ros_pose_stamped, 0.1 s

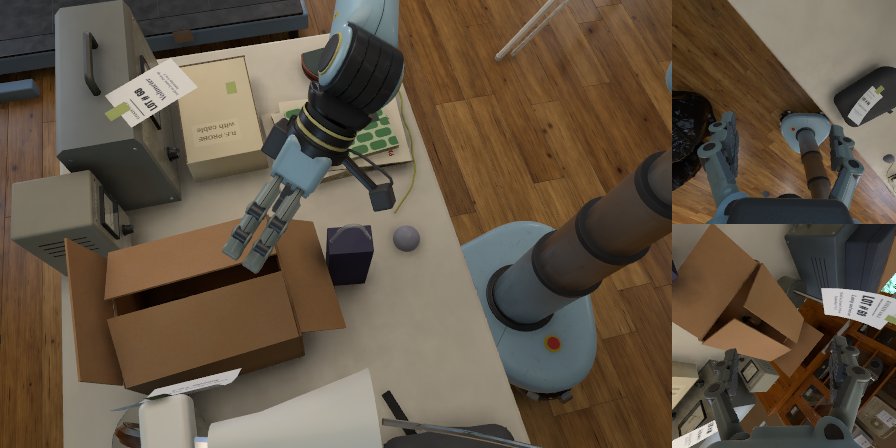R 474 -467 336, 64 -16 -75, 77 19 61, 104. L 614 241 318, 0 0 -100, 0 -100 0, 104. Camera 630 -284 891, -36 -19 -91, -53 85 3
right_pose: {position: {x: 0.4736, y: -0.4668, z: 0.3357}, orientation: {x: 0.616, y: 0.704, z: 0.160, w: 0.315}}
right_gripper: {position: 0.1040}
left_pose: {position: {x: 0.6142, y: 0.2408, z: 0.3177}, orientation: {x: -1.000, y: 0.000, z: 0.001, w: 0.000}}
left_gripper: {position: 0.1040}

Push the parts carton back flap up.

right_pose: {position: {x: 0.4755, y: -0.4653, z: 0.3282}, orientation: {x: 0.660, y: 0.644, z: 0.180, w: 0.342}}
left_pose: {position: {x: 0.6142, y: 0.2408, z: 0.3177}, orientation: {x: -1.000, y: 0.000, z: 0.000, w: 0.000}}
